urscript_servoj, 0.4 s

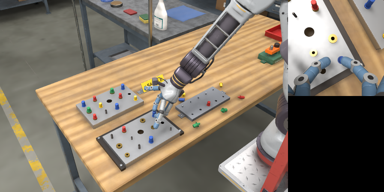R joints -28 13 138 98 15 -42, 684 283 73, 32 47 -82, 89 -44 10, 126, tips 18 -98 131, 18 104 128, -18 16 146, -18 -18 147. Torso joints 383. Camera 72 761 757, 64 -46 -62, -59 -80 -2
servoj([-0.4873, 0.2256, 2.4044, 1.7168, 0.2705, -0.7287])
rq_move(0)
set_thumb([0.018, -0.098, 0.131])
set_index([0.018, 0.104, 0.128])
set_middle([-0.018, 0.016, 0.146])
set_ring([-0.018, -0.018, 0.147])
set_torso([0.383])

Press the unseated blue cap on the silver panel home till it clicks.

servoj([-0.3936, 0.1476, 2.4594, 1.5729, 0.3402, -0.6830])
set_thumb([0.018, -0.097, 0.134])
set_index([0.018, 0.105, 0.127])
set_middle([-0.018, 0.016, 0.148])
